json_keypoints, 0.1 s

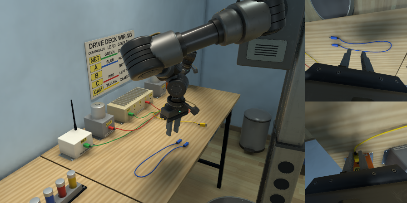R 523 -535 50, 29 -4 -96, 16 99 0, 16. L 342 239 132, 9 -5 -99, 48 88 0, 30. Base. Camera 92 1101 681, 33 -84 -42, -93 -36 0
{"right": {"points": [488.3, -530.2, 164.9, 520.7, -553.3, 50.2, 526.3, -517.7, 50.3]}, "left": {"points": [331.2, 244.8, 251.2, 354.0, 260.5, 131.8, 329.8, 216.7, 131.9]}, "base": [0.0, 0.0, 0.000]}

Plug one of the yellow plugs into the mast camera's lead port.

{"right": {"points": [492.7, -531.4, 165.7, 526.4, -546.6, 51.1, 529.5, -526.8, 51.1]}, "left": {"points": [330.9, 244.7, 251.4, 353.6, 260.4, 132.0, 329.5, 216.6, 132.1]}, "base": [0.1, 0.0, 0.000]}
